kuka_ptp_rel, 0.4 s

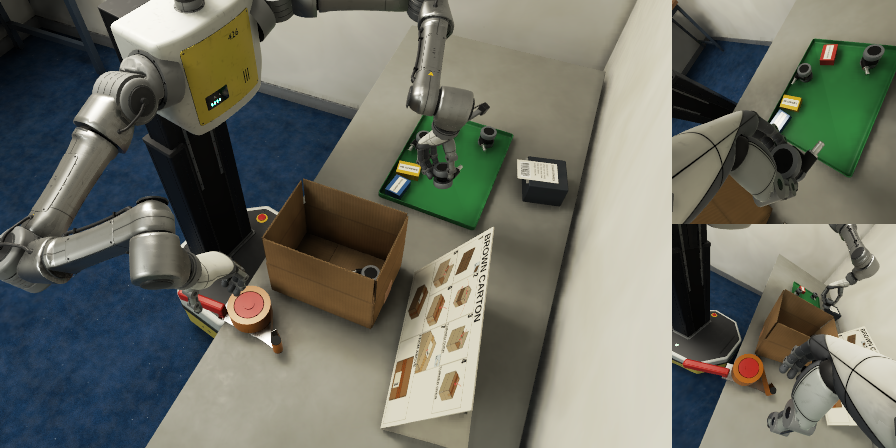R joints 16 72 7 121 106 -98 -41, 461 -423 1081, -2 -17 -98, 11 98 -17, 60, tips 12 13 134, 25 89 135, 6 89 136, -11 89 131. L joints 78 54 -79 103 96 -87 -134, 642 211 988, 44 -14 -89, 84 -28 46, 36, tips 15 -25 133, 26 -80 135, 7 -75 134, -11 -73 132. Torso joints 777. Base. Camera 964 -682 1992, -36 48 -80, 81 59 -1

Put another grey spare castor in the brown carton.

R: PTP_REL {A1 -0.14, A2 -0.09, A3 -0.04, A4 0.02, A5 -0.16, A6 0.07, A7 -0.09}
L: PTP_REL {A1 5.60, A2 -5.88, A3 3.42, A4 5.87, A5 4.81, A6 -3.67, A7 11.63}
L: GRIP(21.2)
SET_torso({t1 1.4})
